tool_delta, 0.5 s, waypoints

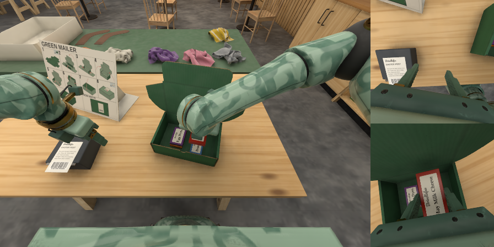R 54 402 274, 12 89 44, 97 -1 -24, 57. L -299 377 218, 0 99 12, 96 4 -29, 67. Base. Head 0 53. Camera 528, 0 80 60, 100 0 0

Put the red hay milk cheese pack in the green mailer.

R484497531500500500486 L500500500 B500500500 E499500
